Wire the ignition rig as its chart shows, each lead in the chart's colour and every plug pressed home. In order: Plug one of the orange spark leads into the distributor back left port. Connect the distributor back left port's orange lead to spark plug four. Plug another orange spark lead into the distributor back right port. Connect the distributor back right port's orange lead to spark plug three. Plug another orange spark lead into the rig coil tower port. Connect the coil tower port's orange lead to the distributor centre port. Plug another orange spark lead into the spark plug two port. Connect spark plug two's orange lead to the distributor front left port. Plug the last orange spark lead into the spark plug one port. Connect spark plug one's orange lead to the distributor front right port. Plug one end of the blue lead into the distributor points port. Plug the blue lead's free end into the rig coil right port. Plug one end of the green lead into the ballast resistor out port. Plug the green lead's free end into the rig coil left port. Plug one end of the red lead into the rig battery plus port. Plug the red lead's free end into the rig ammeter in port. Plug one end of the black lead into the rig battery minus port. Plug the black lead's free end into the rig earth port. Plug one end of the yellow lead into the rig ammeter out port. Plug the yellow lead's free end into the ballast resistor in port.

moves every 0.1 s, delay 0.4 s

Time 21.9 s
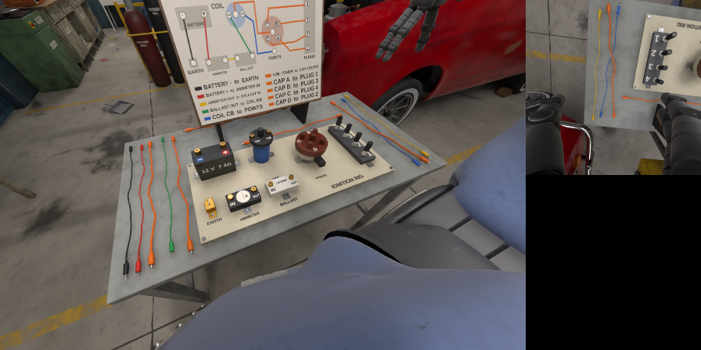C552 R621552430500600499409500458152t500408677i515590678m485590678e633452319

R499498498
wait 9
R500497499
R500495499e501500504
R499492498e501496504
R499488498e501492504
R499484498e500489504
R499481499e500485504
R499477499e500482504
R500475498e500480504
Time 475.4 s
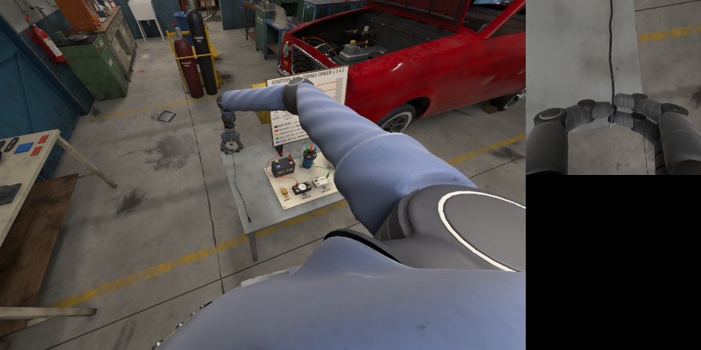C552 R452704461493600497401492493001t500487658i515509660m485512660e535576398

R533480482490526510500
R529480480489525511500
R528482478488524512500
R526483477488523514500
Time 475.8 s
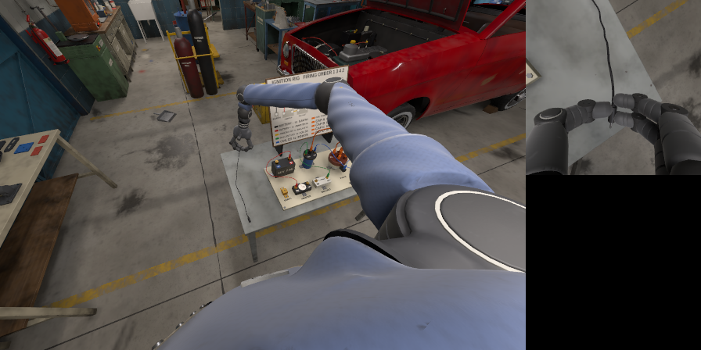C552 R467695457481598493407484533001t500487658i515509660m485512660e564577398

R527483476489523515500
R526484475490522516500t500516490i500486492m500485492e569511465
R525484474491522518500
R525486474492522519500
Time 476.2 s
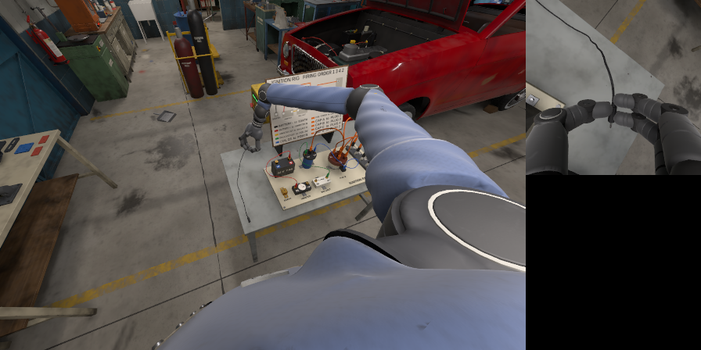C552 R478687449464593489427479565001t500487658i515509660m485512660e591581391

R526487475493522519500
R524488476494522519500e560498453
R523490478496522519500e554493454
R522491480497522519500e548494455
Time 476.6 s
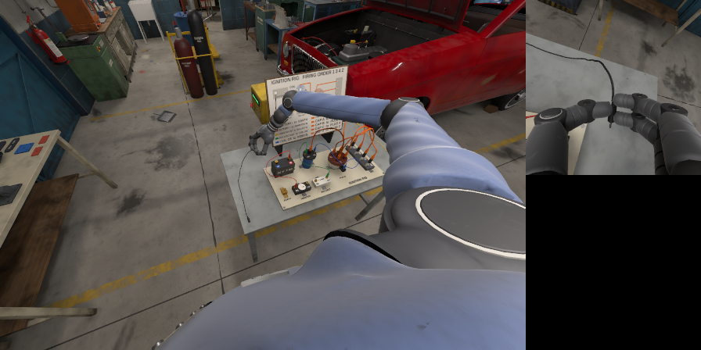C552 R488681439442581493457477587001t500487658i515509660m485511660e619585377

R522493481498523519500e541495458
R520495483500524519500e533497463
R519496485501525520500e526500468
R517497487502526520500
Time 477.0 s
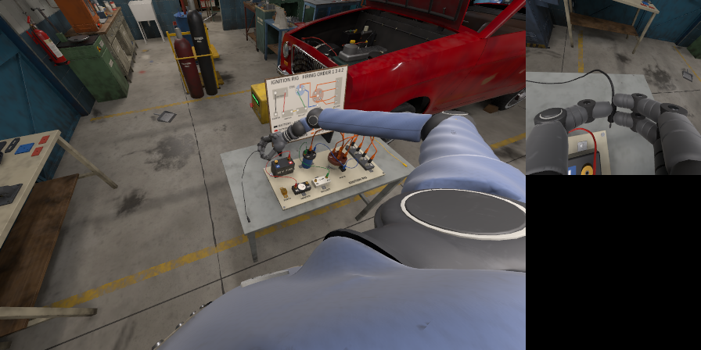C552 R497676431424565508492479597001t500487659i515509660m485511660e643584359

R516499488503528520500
R515500490505529519500
R514502491507530518500
R512504492508528516500
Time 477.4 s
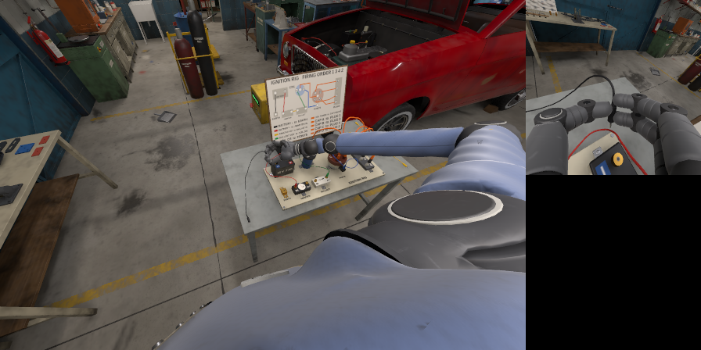C552 R505674425417545534529483594001t500487659i515509660m485511660e657582344

R510506493508526514500
R508507495507523512500e475560490
R506508496507520510500e474555491
R504508497506515507500
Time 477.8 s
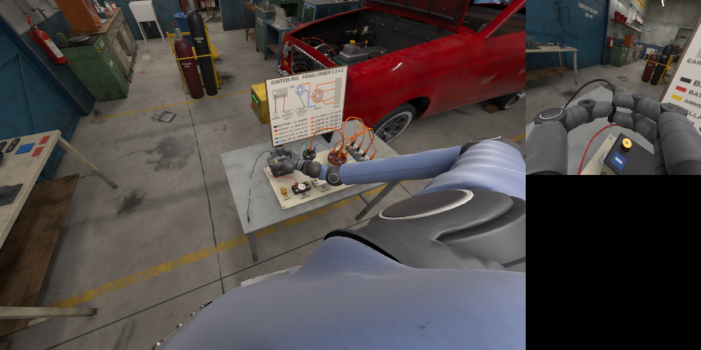C552 R511673423428523566566491575001t500487659i515509660m485511660e659593338

R503511497505511504500
R502508498503507503500
hold
hold
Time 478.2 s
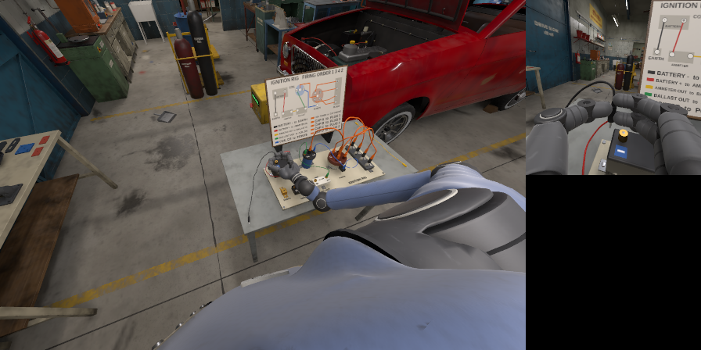C552 R516675422449506586586498551001t500486659i515509660m485511660e650614334

hold
R499499498500501500500
hold
hold
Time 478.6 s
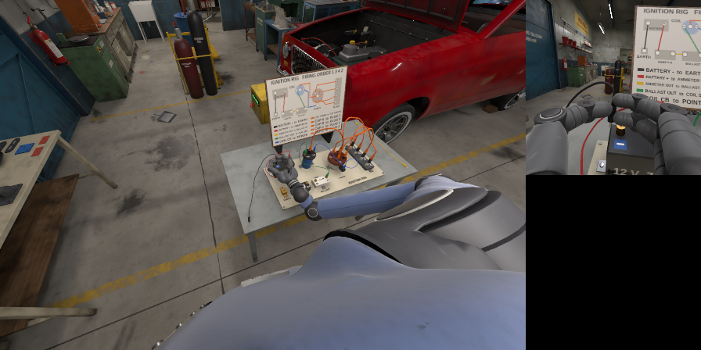C552 R517679422458500591591500542001t500486659i515509660m485511660e645624331

hold
hold
R499498499
R499498500t500513492i500489494m500488494
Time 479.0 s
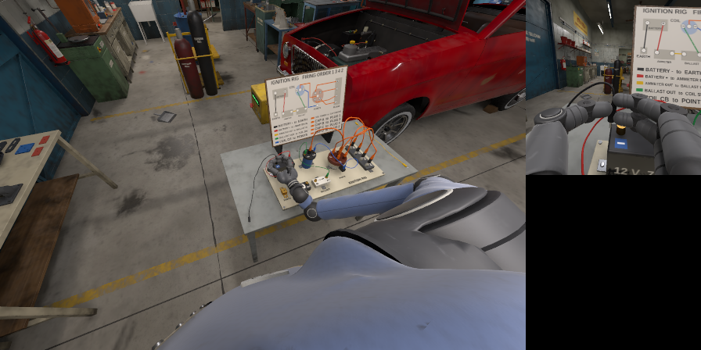C552 R517679422459500591591500541001t500486659i515509660m485511660e645625331

Rt500512493i500490495m500489495
R499498499
hold
hold
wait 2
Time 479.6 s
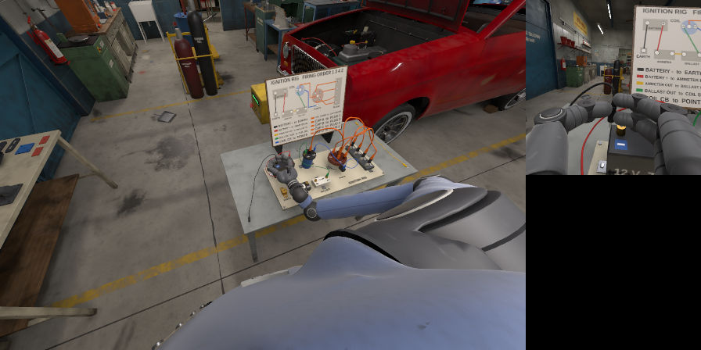C552 R517679422459500591591500541001t500486659i515509660m485511660e645625331

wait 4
R502499507503500498500
R505500515506500497500
R506502516506500497500
R504503512504500497500
hold
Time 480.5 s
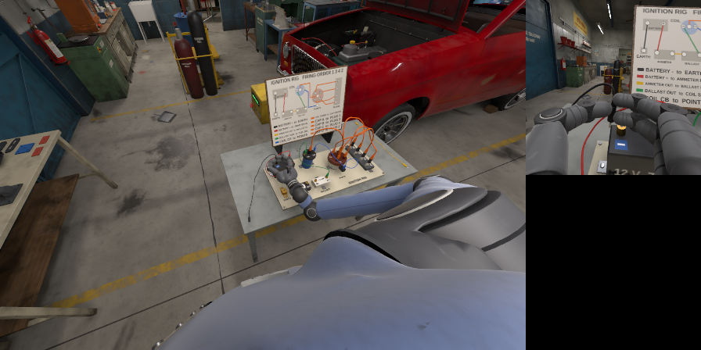C552 R517679422459500591591500541001t500486659i515509661m485511661e645625331

hold
R500498498
hold
hold
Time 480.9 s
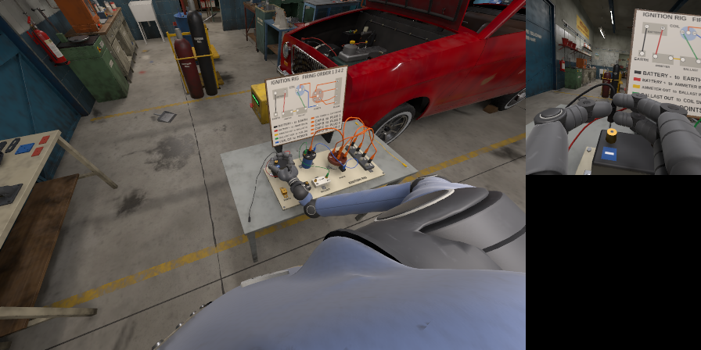C552 R519680429459495591591494541001t500486659i515509661m485511661e643626332

hold
R499498499
hold
hold
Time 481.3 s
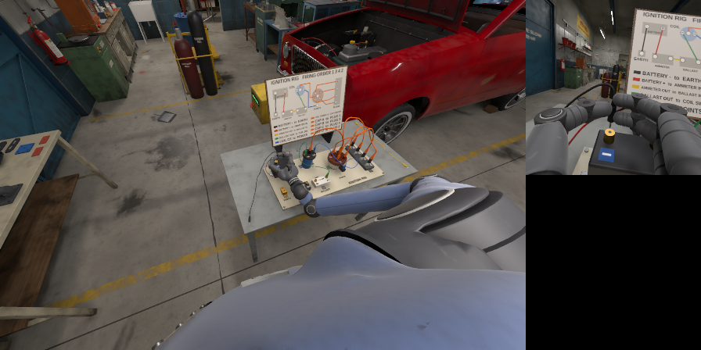C552 R519680429459495591591493541001t500486659i515509661m485511661e643626332

hold
hold
hold
hold
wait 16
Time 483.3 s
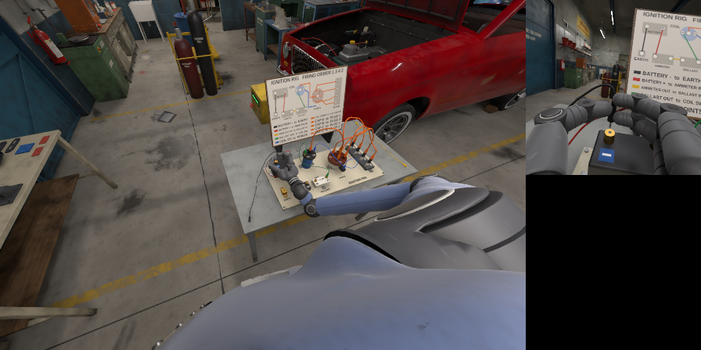C552 R519680429459495591591493541001t500486659i515509661m485511661e643626332

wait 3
R501502498503500501500
R501506498505500501500
R500506499504500501500t500514492i500489494m500488494
R499503502502500500500
R498502502
R499501502i500489493m500488493
R499501500
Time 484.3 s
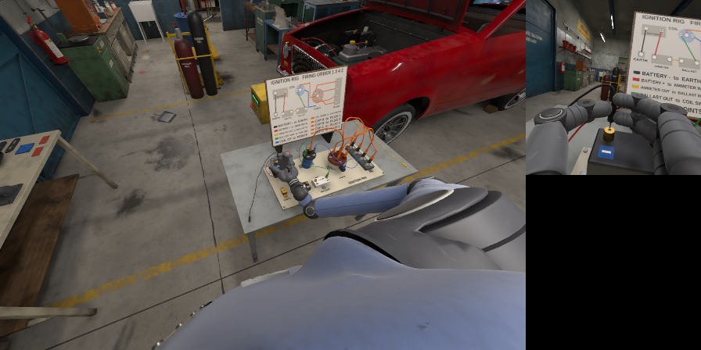C552 R520682429459491591591492540001t500486659i515509661m485511661e642628331

R499500499
R499501498
R500501498
hold
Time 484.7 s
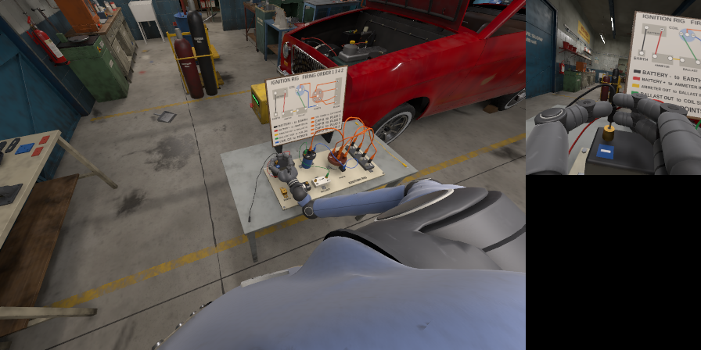C552 R519683430459491591591492540001t500486659i515509661m485511661e641630331

hold
Rt500515490i500487492m500487492
R500499498t500517489i500486492m500485492
Rt500518488i500485491m500485491
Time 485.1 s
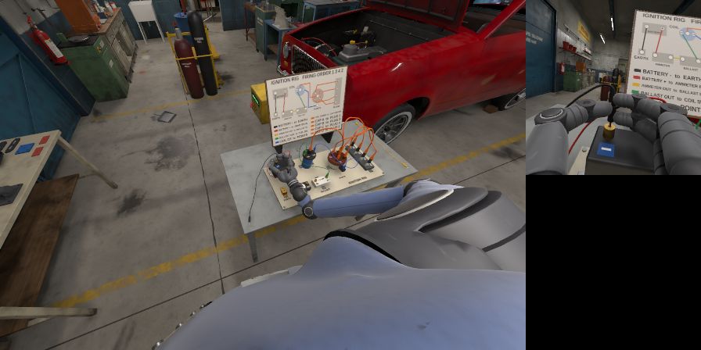C552 R519684430459491591591492540001t500486659i515509661m485511661e640631331

hold
R500500498
R500505498
R500510497
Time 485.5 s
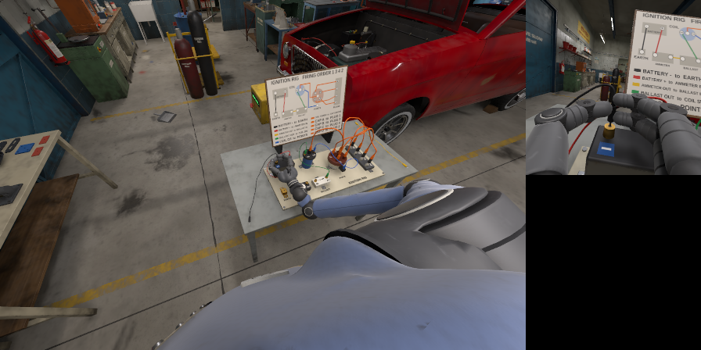C552 R519684430459491591591492540001t500486659i515509661m485511661e640631331

R500512497e496504501
R501510498
R500508498
hold
hold
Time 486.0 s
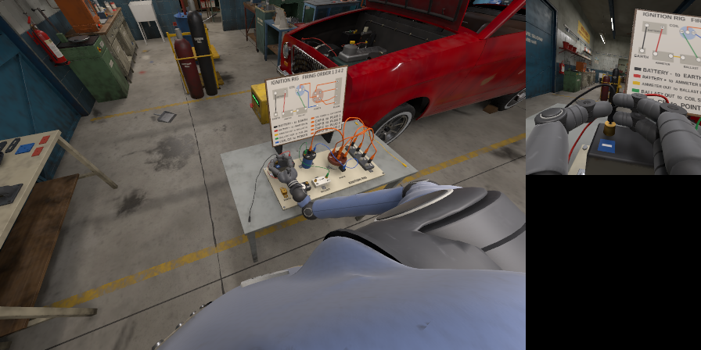C552 R519685430459490591591492540001t500486659i515509661m485511661e640632331

hold
R500501498
R499498498
R499497498
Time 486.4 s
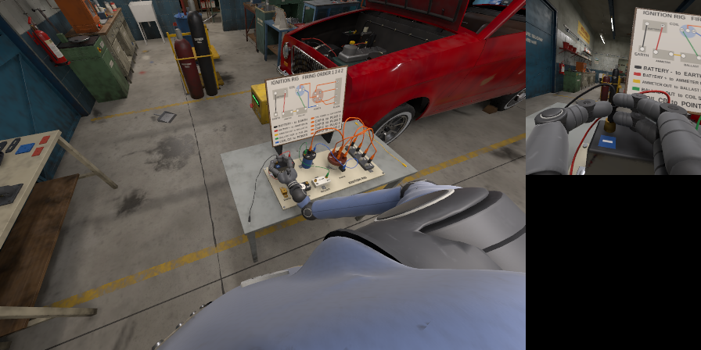C552 R519687431459490591591492540001t500487659i515509661m485511661e639632332

hold
hold
hold
R499498498
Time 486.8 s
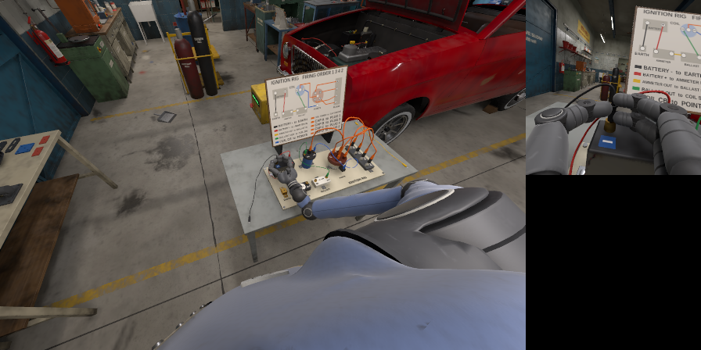C552 R519687431459491591591492540001t500487659i515509661m485511661e639632332

Rt500511492i500492494m500491494
Rt500500496i500504497m500502497
Rt500491500i500512499m500510499
Rt500489501i500513500m500511500
Rt500491501i500510501m500509501
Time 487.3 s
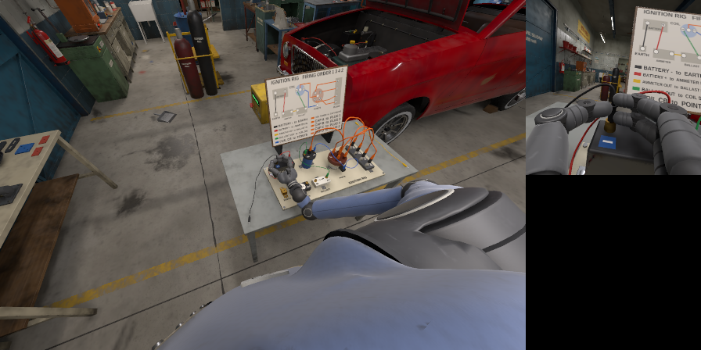C552 R519687430459491591591492540001t500487659i515509661m485511661e639632331

Rt500497500i500504500m500504500
R500498497m500501500
R504493488
R507487478498499499500
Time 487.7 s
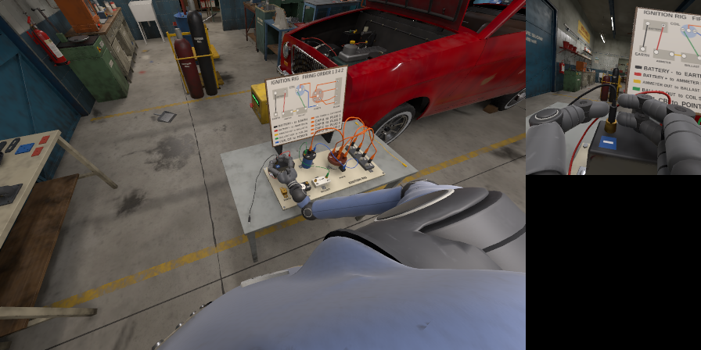C552 R519686430459491591591492540016t500480659i515518660m485518660e639632331

R502482470492497496500
R491481469484495493500
R477487474478494490500e523453514
R467495479475494488500
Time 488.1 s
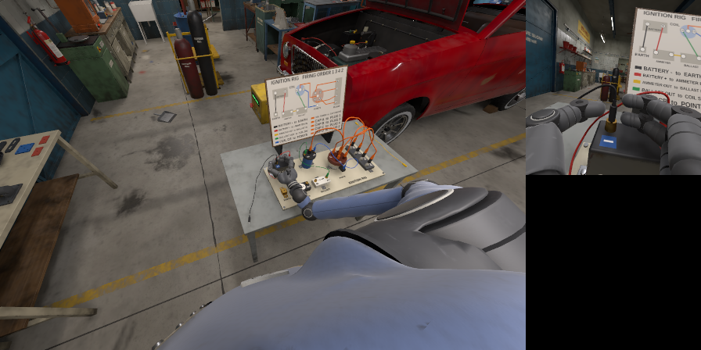C552 R520686428459491591591492540023t500477659i515522660m485522660e640631331

R462500478474497487500
R464503471475501487500
R467503463476506488500
R473504459478509489500e479511518
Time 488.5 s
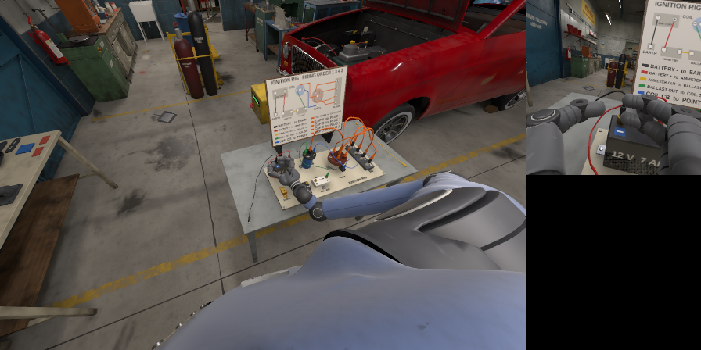C552 R516681417454512588588493547023t500477659i515522660m485522660e649618332

R482504464483509491500
R490504474489508494500
R493506478491507495500
R493506477491507496500
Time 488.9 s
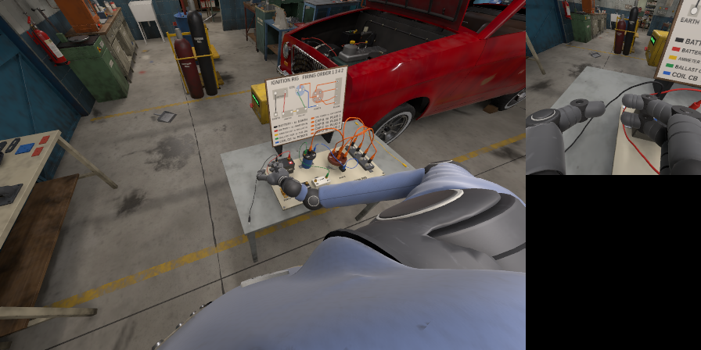C552 R503683405461549578588495547023t500477659i515522660m485522660e647615338

R494505478492507497500
R497506481493506497500
R499506483494506497500
R502508483494506498500
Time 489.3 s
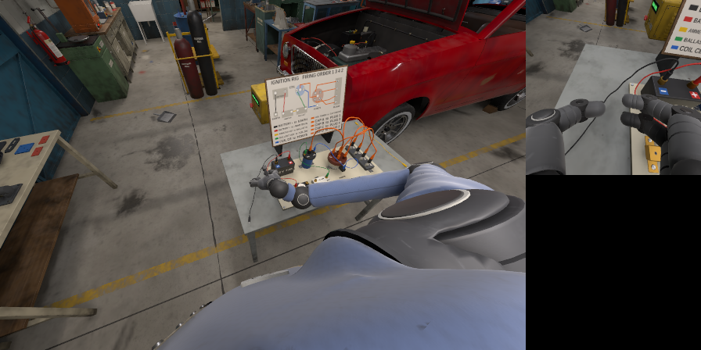C552 R498686394475566571592494538023t500477659i515522660m485522660e639621342

R501507484495506498500
R500506486495505498500
R499504489496505498500
R498508484493506498500e483529474
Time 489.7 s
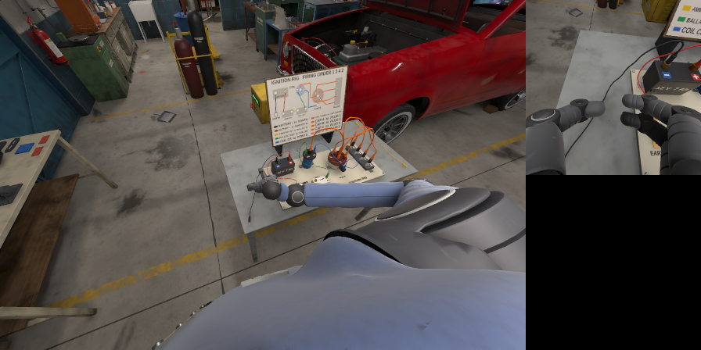C552 R497688387484574566595494530023t500477659i515522660m485522660e636636331

R498508479490508498500e475532472
R496512472486510499500e465545456
R493511470484510500500e461541461
R488510470481509501500e454539466
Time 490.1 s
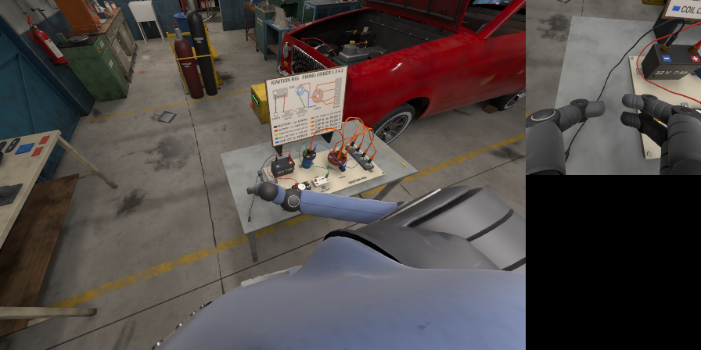C552 R498691382490579560597494524023t500477659i515522660m485522660e630650318

R484510470479507502500e448538466
R479511470478506503500e442537462
R477511471479504504500e441533463
R477513474481502504500e445526467
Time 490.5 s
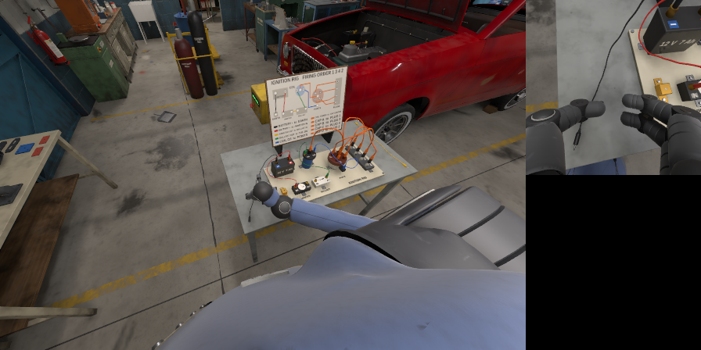C552 R497696372497589546599497513023t500477659i515522660m485522660e617665304

R480517479484501504500
R485518486489500503500
R491518492494500501500
R495513496
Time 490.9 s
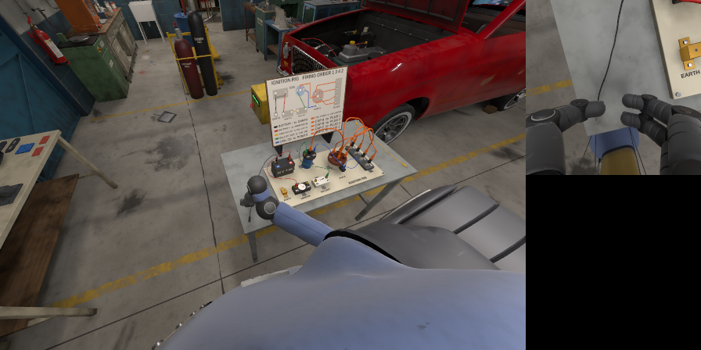C552 R490701361495598517600505505023t500477659i515522660m485522660e595680288

R498506498
R500500498500500500500
hold
hold
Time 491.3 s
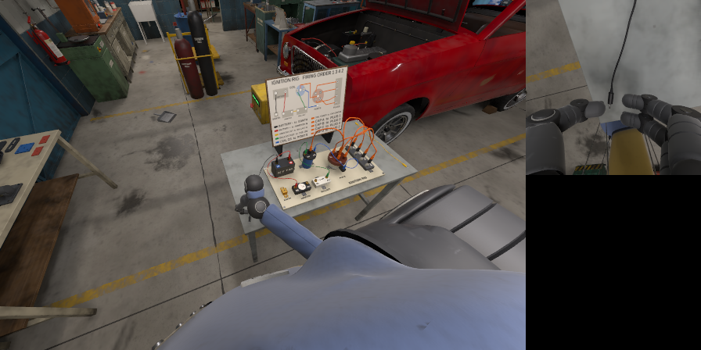C552 R484708354490599500599510503023t500477659i515522660m485522660e580686278

R499499499
hold
hold
hold
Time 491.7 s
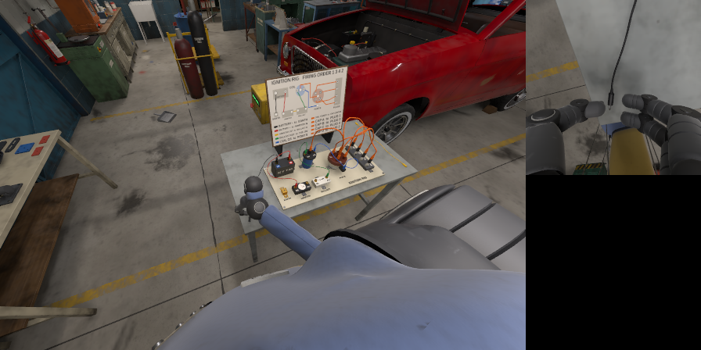C552 R484710354490600500599510503023t500477659i515522660m485522660e579686277

R495510501500502497500
R492522504501504493500
R492526504501503494500
R496522501
R499517498
R500512497
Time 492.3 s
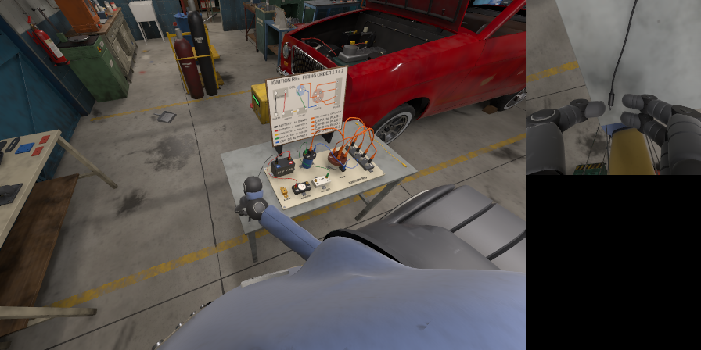C552 R483711354491600500600509502023t500477659i515522660m485522660e579686278

R499506498
R499503499i500500501
Rm500500501
hold
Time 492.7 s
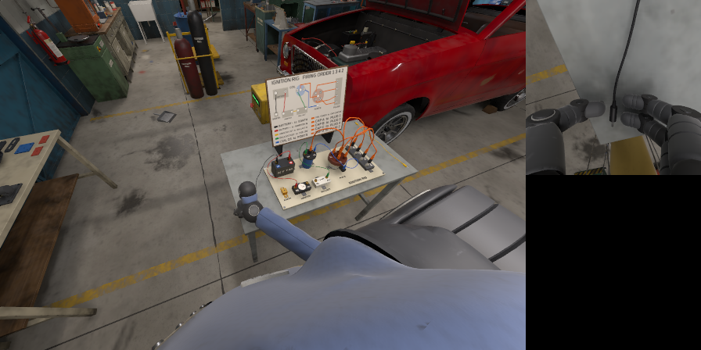C552 R481721355497600500600503499023t500477659i515522660m485522660e578686279

R499502499500500500500
Ri500501502m500500502
Rt500504500i500497501m500497501
R500502499t500505500i500496501m500496501
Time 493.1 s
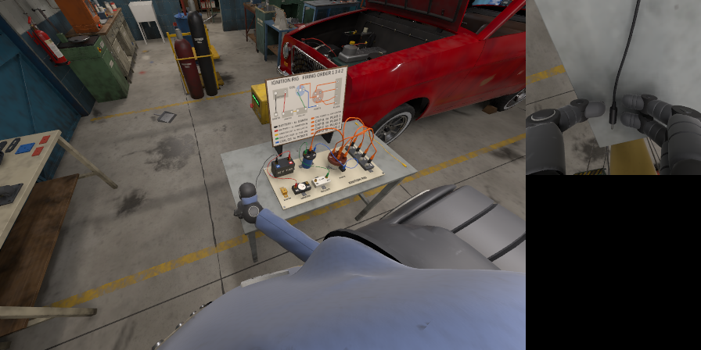C552 R481723356497600500600503499022t500477659i515521659m485522659e578687279

R500502498m500496501
Rt500503500i500496501m500496501
R499501498t500503500i500496501m500496501
R499501498i500496501m500496501
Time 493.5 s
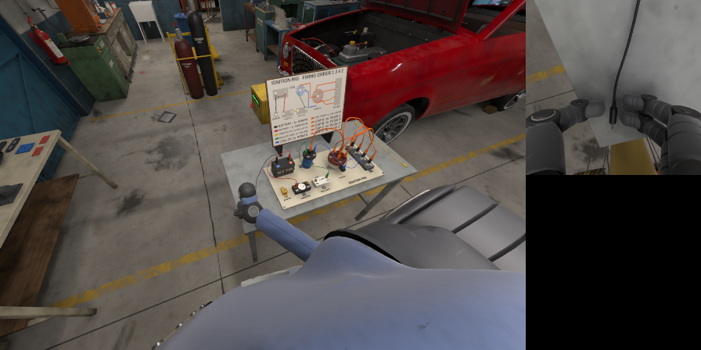C552 R481722356497600500600503499021t500478659i515521659m485521659e578686279

Rt500503500i500496501m500496501
Rt500503500i500496501m500496501
Rt500499500i500496501m500501501
Ri500496501
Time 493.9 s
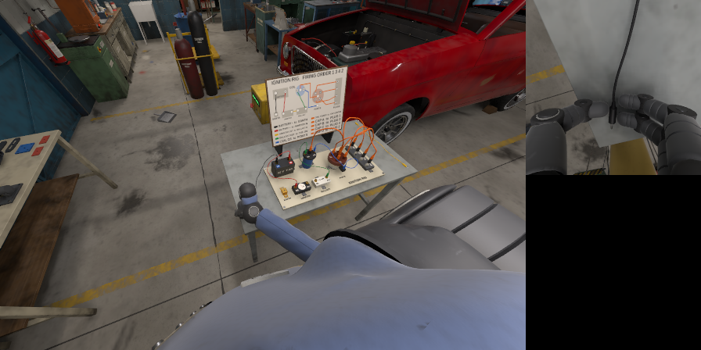C552 R481722355497600500600503499011t500483658i515516659m485516659e578686279

Ri500496500
Ri500496501
Rt500504499i500499500m500498500
Rt500507497i500497498m500496498
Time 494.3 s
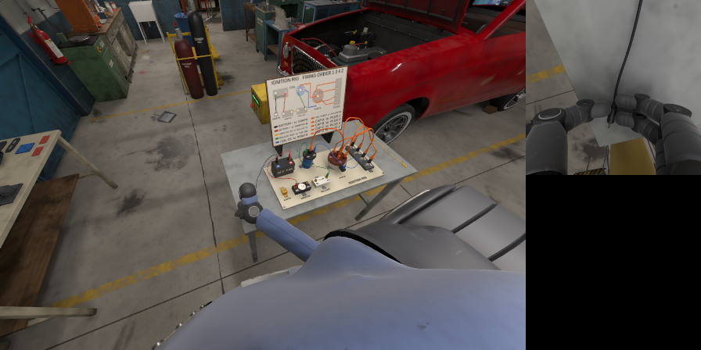C552 R481722355497600500600503499005t500484659i515512660m485513660e578686279

Rt500510495i500495497m500493497
hold
Rt500508496
hold
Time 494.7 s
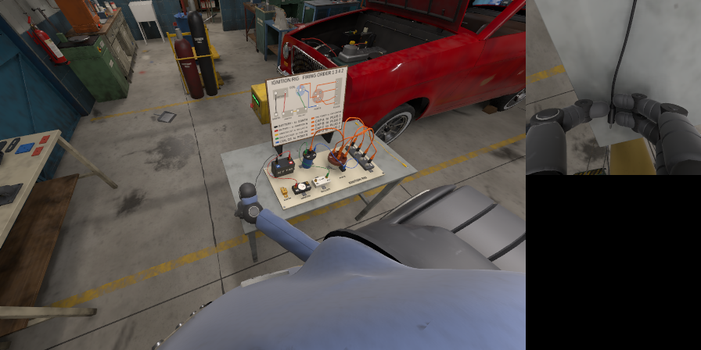C552 R481722355497600500600503499005t500483658i515508659m485513659e578686279

hold
hold
hold
hold
hold
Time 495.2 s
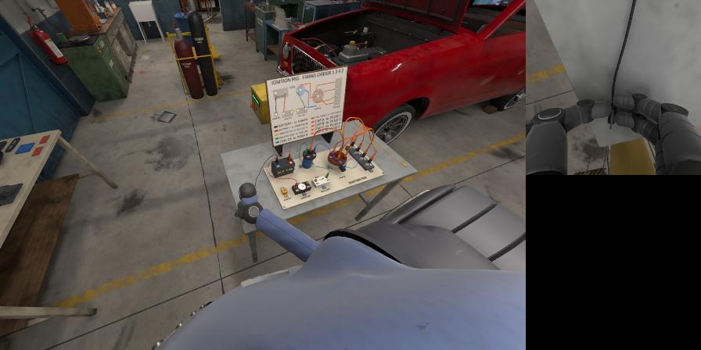C552 R481723355497600500600503499002t500485658i515509659m485512659e578686279

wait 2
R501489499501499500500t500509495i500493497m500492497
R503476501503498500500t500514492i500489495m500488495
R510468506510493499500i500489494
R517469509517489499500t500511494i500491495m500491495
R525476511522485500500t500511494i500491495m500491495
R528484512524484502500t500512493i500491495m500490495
